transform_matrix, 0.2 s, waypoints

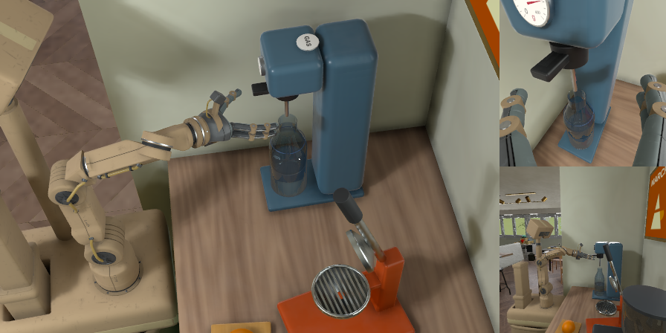R 421 76 375, 87 41 -26, 43 -90 1, 106, tips 0 -63 122, 10 62 123, -10 61 123. Camera 307 -906 1540, 6 59 -81, 98 -17 -5
matrix: 0.230 0.427 0.874 0.421 0.119 -0.904 0.410 0.076 0.966 0.010 -0.259 0.375; gripper: 0.106; thumb: 0.000 -0.063 0.122; index: 0.010 0.062 0.123; middle: -0.010 0.061 0.123

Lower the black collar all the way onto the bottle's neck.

matrix: 0.217 0.419 0.882 0.435 0.112 -0.908 0.404 0.075 0.970 0.011 -0.244 0.395; index: 0.010 0.061 0.123; middle: -0.010 0.061 0.124
